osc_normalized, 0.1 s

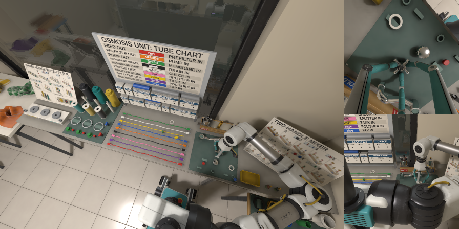R 461 -179 14, 0 0 -100, -32 95 0, 27, tips 0 -20 199, 17 10 200, -18 10 199. Base. Camera 101 16 970, 47 19 -86, 36 -93 -1

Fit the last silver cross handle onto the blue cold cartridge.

[0.000, 0.000, 0.000, 0.000, 0.000, 0.000, 0.78, 0.000, 0.015, 0.000, -0.011, -0.006, -0.003, 0.008, -0.004, 0.000, 0.000, 0.000, 0.000]
